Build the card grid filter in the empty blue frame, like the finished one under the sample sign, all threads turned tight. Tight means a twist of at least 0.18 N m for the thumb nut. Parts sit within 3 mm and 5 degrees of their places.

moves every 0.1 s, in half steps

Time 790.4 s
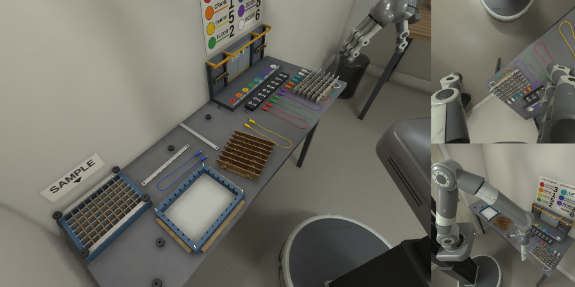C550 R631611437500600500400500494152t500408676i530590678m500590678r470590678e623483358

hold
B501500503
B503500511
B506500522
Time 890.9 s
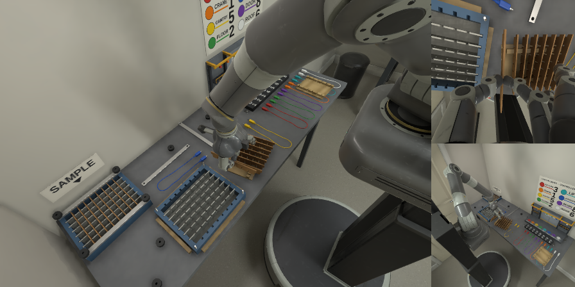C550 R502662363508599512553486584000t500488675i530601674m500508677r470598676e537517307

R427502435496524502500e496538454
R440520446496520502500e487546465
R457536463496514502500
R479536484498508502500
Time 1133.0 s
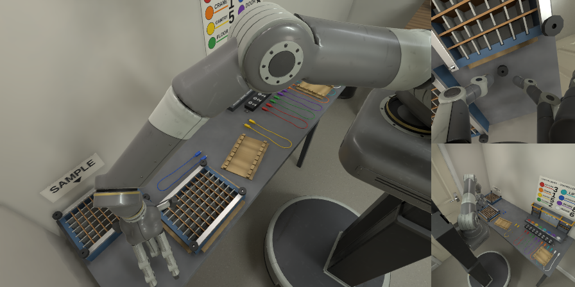C550 R443674304501600497538497408036t500470676i530625657m500529678r470624657e517543327

R502536502500518500500
R502544502500516500500
R502534500
R500520500
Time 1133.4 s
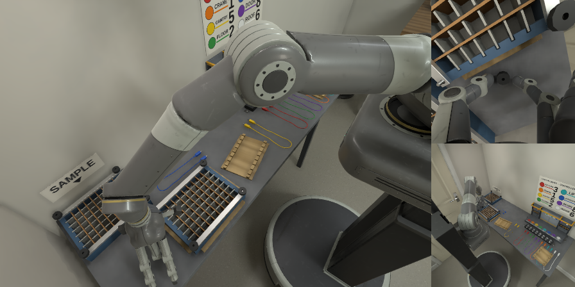C550 R443682304501600497530497405036t500470676i530625657m500529678r470624657e516549326

R500508500
hold
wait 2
Rt500505500m500495500
hold
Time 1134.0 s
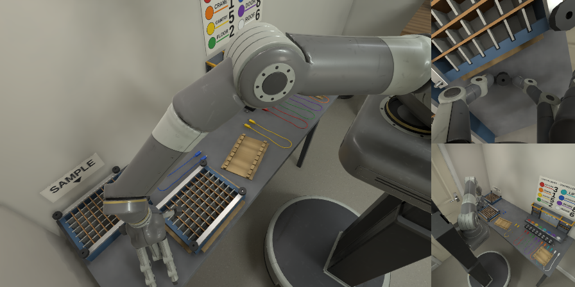C550 R443683304501600497530497405034t500470676i530625657m500528678r470624657e515550326

Rt500505500m500495500
Rt500505500m500495500
Rt500503499i500499501m500495499r500499501
Rt500507497i500496504m500489496r500495504
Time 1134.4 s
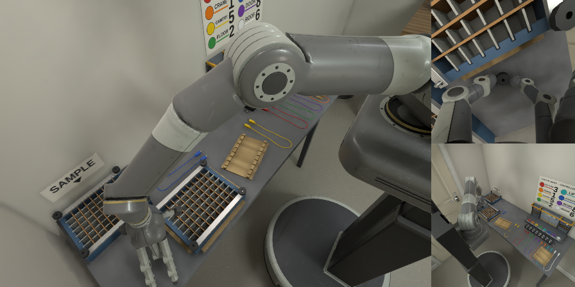C550 R443683304501600497530497405025t500475676i530625657m500523678r470624657e515550326

Rt500511496i500493506m500483494r500493506
Ri500491507m500483493r500492506
R500494500t500511497i500490508m500483494r500492506
R500486500i500493505r500492506
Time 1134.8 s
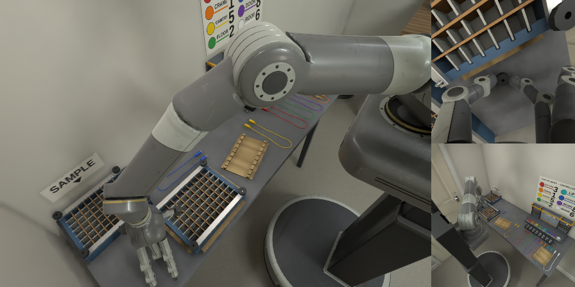C550 R443682304501600497530497405022t500476676i530611668m500522677r470615664e515549326

R502472500t500511496i500497502r500492505
R502460502i500498501r500492505
R500458502i500497502r500492505
R500468500i500496502r500492505
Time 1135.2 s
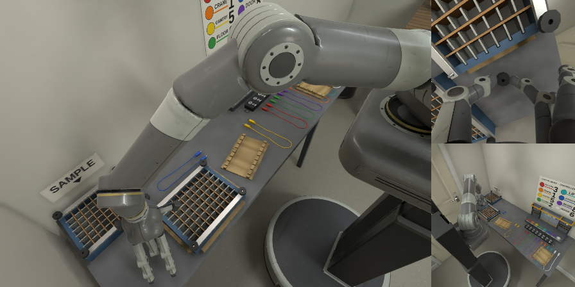C550 R444674304501600497530497405022t500476675i530608670m500522678r470605671e517543327

R498480500i500496503r500492504
R500490500i500497502r500491504
hold
Ri500502499r500496502
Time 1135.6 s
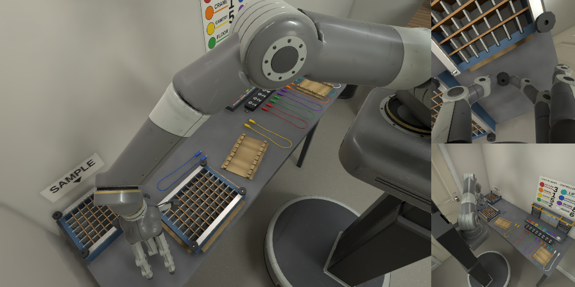C550 R444672304501600497530497405022t500476675i530602674m500522678r470596675e518542327

hold
R500494500
R500484500
R499472510500494500500
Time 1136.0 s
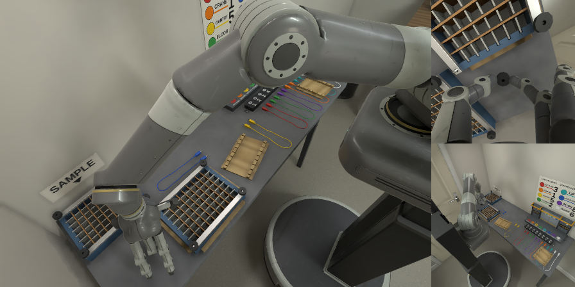C550 R443670304501600497531497405022t500476675i530606672m500522678r470595676e518540327

R494460531500480500500e505474518
R486464557500458500500e501482536
R480482582500438500500e492500557
R479500590500434500500
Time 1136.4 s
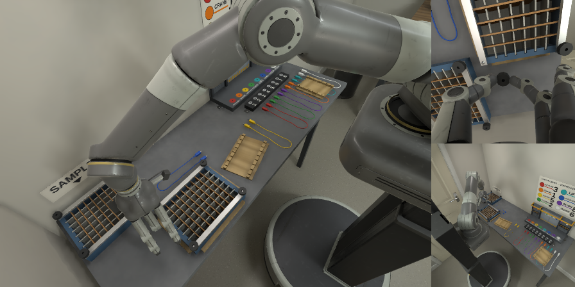C550 R440664319502600498563497422022t500476675i530606672m500522678r470595676e518537335

R482508582500440500500
R488514555500458500500
R494518523
R498518504502498500500
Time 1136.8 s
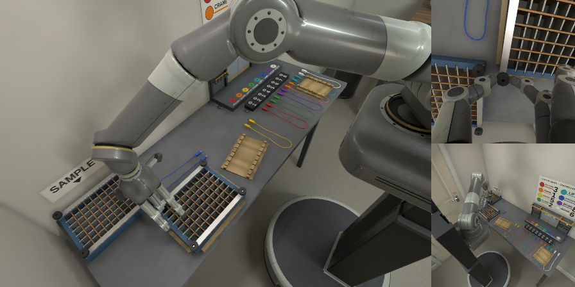C550 R438667328503600498580497440022t500476675i530606672m500522678r470595676e516541344

hold
hold
hold
hold
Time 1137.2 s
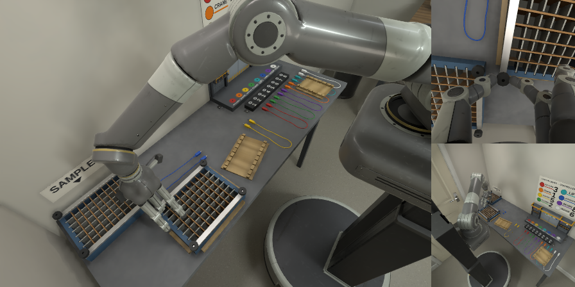C550 R438668329502600499580497440022t500476675i530606672m500522678r470595676e516542344

R500506500498500500500
R502510500496500498500
R502512502
R500512500
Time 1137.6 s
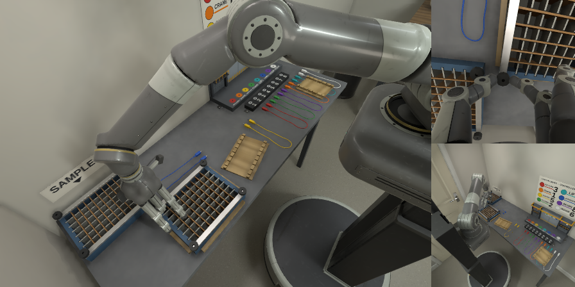C550 R438670329503600497580496440022t500476675i530606672m500522678r470595676e515544345

R500510498
R500508500
R500504500
hold
hold
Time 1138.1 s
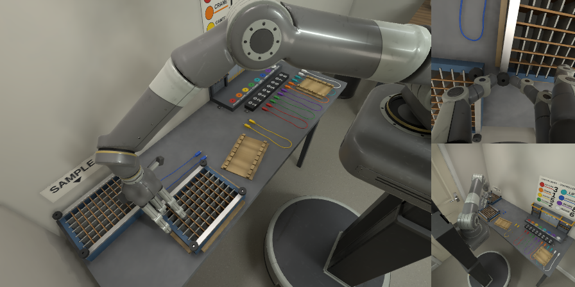C550 R438671328503600497580496440022t500476675i530606672m500522678r470595676e515545345

R502500498502512504500t500513496m500479492
R504500498507526508500t500514495m500477491
R504500498504546504500
R502502498502566500500t500515495
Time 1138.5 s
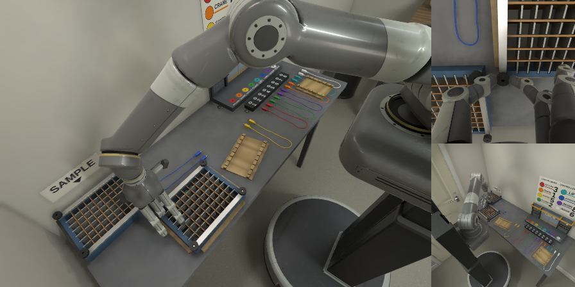C550 R438671328500600499566500425022t500476675i530606672m500521677r470595676e516542342

R500502500500582500500
R500500500500594500500
R500500500500600500500e501502462
R498502500500602500500
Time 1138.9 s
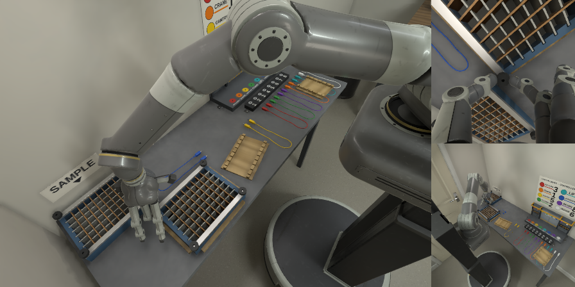C550 R438672328500600499501499400022t500476675i530606672m500521677r470595676e516542335

R498500500500602500500
R498500500500600500500
R498502500500600500500
R498500500500600500500
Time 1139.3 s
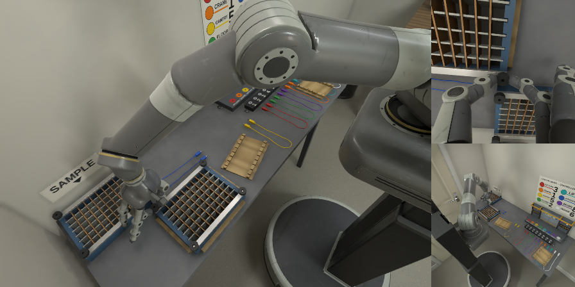C550 R438672328499600499429499429022t500476676i530606672m500521677r470595676e517543328

R498500500500600498500
R498502502500600498500
R500502502500600500500e505510463
R500500502500602500500
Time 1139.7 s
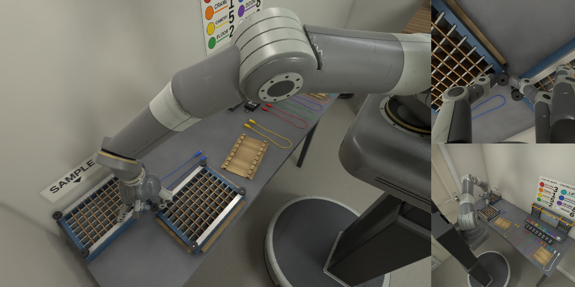C550 R438672328500600499400500500022t500476676i530606672m500521677r470595676e518545321

R500500502500600500500
R500502502500600500500
R500502502500600500500
R500500502500600500500
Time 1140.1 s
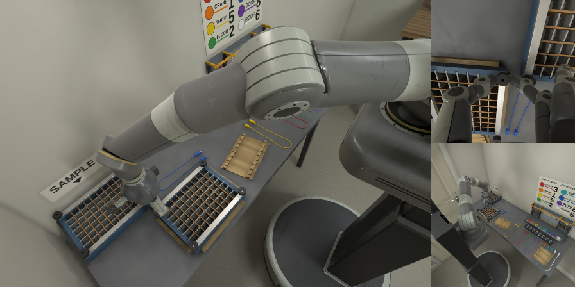C550 R438672328500600499430500571022t500476676i530606672m500521677r470595676e519548315

R502500502500602500500
R502502502500602500500e505524465
R502502502500600500500
R502500502500600500500
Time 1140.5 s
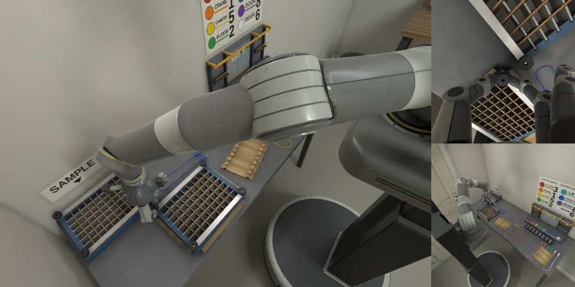C550 R438672328499600499502501600022t500476676i530606672m500521677r470595676e520552308

R502500502500600498500
R502502500500600498500
R502502500500600500500
R502500500500600500500e508530471
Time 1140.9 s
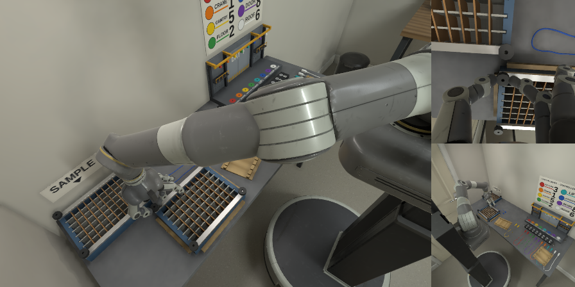C550 R438672329500600499572501569022t500476676i530606672m500521677r470595676e522557302

R502500500500600500500
R502502498500594500500
R502500498500556500500
R502500500500516500500t500516494m500479492
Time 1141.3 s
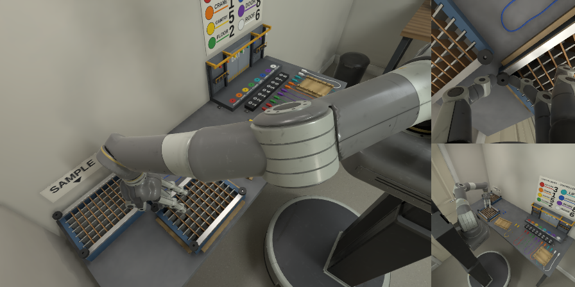C550 R438672328499600499599501512022t500476676i530606672m500521677r470595676e523562298

R500500500500502500500
hold
hold
Rt500512496m500484495
R502494500t500504499i500501500m500494499
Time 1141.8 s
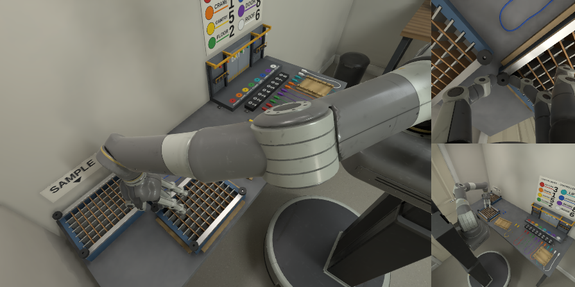C550 R438672328500600499599501511022t500476676i530606672m500521678r470595676e523562298

R502482500t500499500m500501500
R500470500500492500500t500498500m500502500
R500474502500454500500t500496500i500500501m500503499
R502490504500416500500i500507496m500504500r500511495
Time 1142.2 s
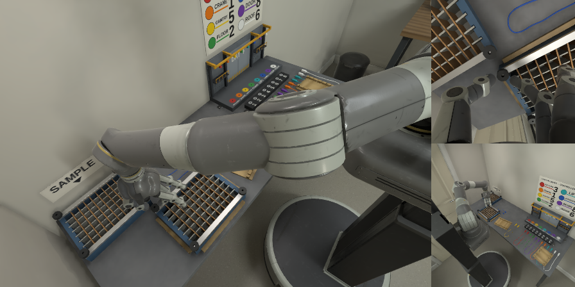C550 R439667328500600499593501535027t500473676i530607671m500523677r470595676e524558298

R500498504500400500500t500497500i500511492m500504500r500520489
R500500500500396500500i500508494r500520488e494480521
R500500500500394500500i500513490r500516489
R498500500500392500500r500512491
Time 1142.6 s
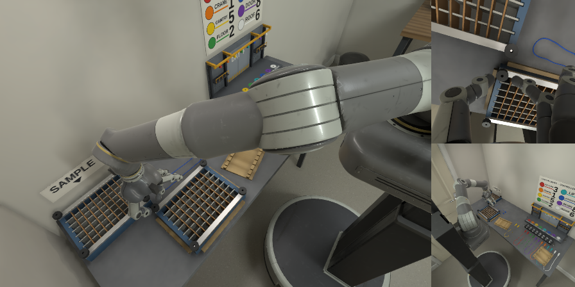C550 R438667329500600499538500593032t500471676i530616665m500527678r470618663e522552303

R498498502500392500500r500508493
R500498500500392502500i500505495r500505496
R500498500500392502500i500504496
R500500500500392500500
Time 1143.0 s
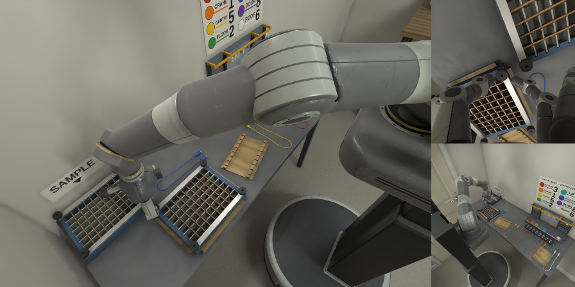C550 R438667329499600500455500589032t500471676i530620661m500527678r470625657e521546311

R498500500500392500500
R498500500500392500500e494488529
R500498498500392500500
R502498500500392500500
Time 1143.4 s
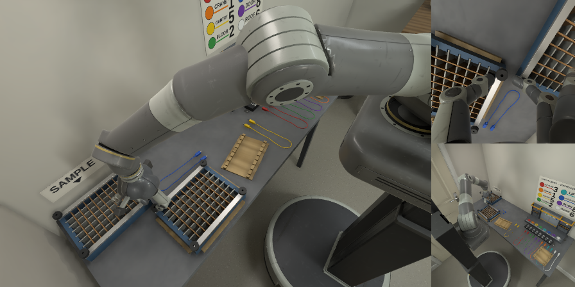C550 R438667328499600500403500524032t500471676i530620661m500527678r470625657e519542318

R502500500500392500500
R500500500500394500500i500505496
R500500498500394500500
R500500500500392500500
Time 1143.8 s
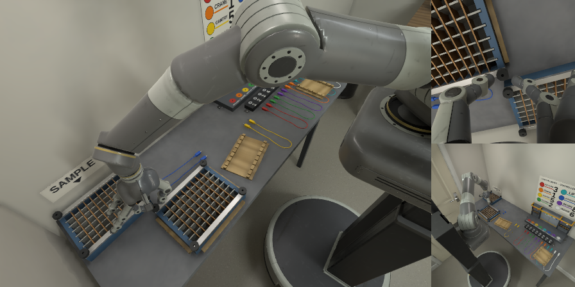C550 R438667328500600499418499443032t500471676i530624658m500527678r470625657e518540326

R502500500500392500500e498496526
R502498500500392500500
R502498500500392500500
R500498502500392500500
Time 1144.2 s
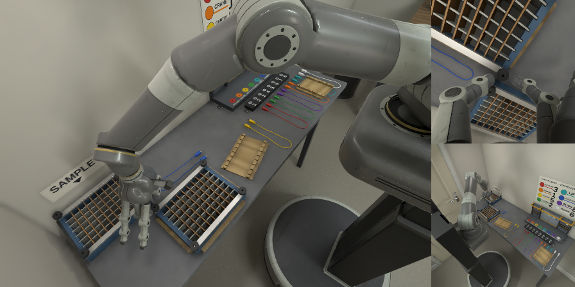C550 R438667328500600500489500401032t500471676i530625657m500527678r470625657e518539333

R502500502500392500500
R502500500500392500500
R502500500500392502500
R500502502500396500500
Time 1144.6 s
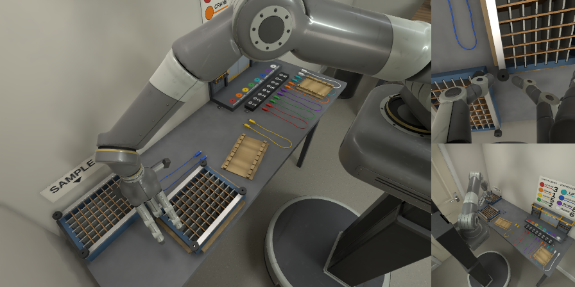C550 R438667328500600500567500426032t500471676i530625657m500527678r470625657e517539341

R500506502500430500500
R500514500
R502518498500498500500
R502520498e495514492
